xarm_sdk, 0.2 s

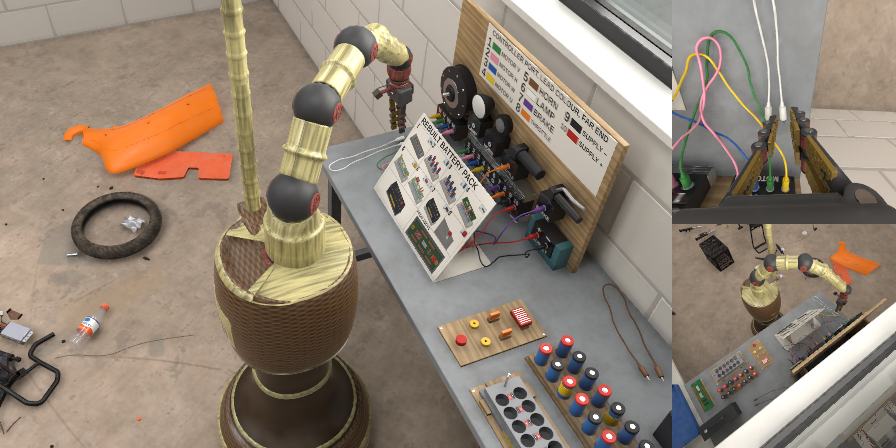R 579 491 66, 10 1 -100, -9 100 0, 20. Base. Camera -315 -1125 1483, 26 64 -72, 93 -37 1
arm.set_servo_cartesian([579.0, 491.1, 65.9, -180.0, 5.5, -175.1])
arm.set_gripper_position(126)
base.move(0.0, 0.0, 0.0)

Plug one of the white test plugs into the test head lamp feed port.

arm.set_servo_cartesian([576.8, 490.3, 33.9, -179.9, 5.5, -174.0])
base.move(-0.1, 0.0, 0.0)
